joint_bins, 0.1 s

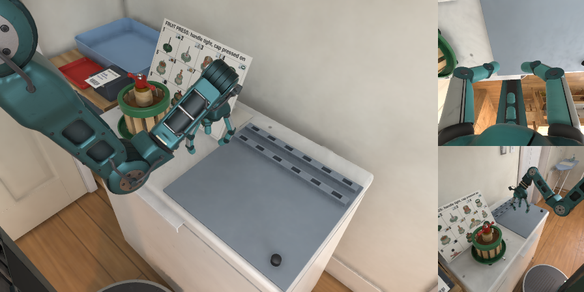R joints 0 13 110 38 -103 129, 450 68 181, -3 1 -100, -39 -92 0, 67, tips 0 -32 152, 26 15 152, -55 32 153. Torso joints 839. Base. Camera 88 -459 789, 42 57 -71, 81 -59 1

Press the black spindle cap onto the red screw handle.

143 127 123 132 124 114 106 128 130 128 128 128 128 132 126 128 128 128 128 128
